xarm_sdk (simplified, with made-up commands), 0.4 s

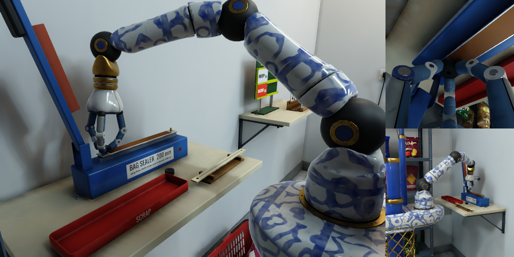R 582 222 961, 0 15 -99, -96 -27 -4, 21, tips 0 -19 146, 14 9 144, -16 9 146. Base. Camera -2 558 1194, 61 -74 -29, -77 -64 -1
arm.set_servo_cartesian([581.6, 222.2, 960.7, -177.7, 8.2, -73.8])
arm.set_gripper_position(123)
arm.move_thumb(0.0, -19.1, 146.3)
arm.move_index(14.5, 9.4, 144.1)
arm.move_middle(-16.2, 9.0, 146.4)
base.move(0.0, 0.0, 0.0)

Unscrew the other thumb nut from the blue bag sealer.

arm.set_servo_cartesian([582.8, 221.1, 961.1, -177.8, 8.6, -74.5])
arm.set_gripper_position(127)
arm.move_thumb(0.0, -20.5, 146.6)
arm.move_index(15.2, 10.3, 144.2)
arm.move_middle(-17.2, 9.7, 146.5)
base.move(0.0, -0.1, 0.0)
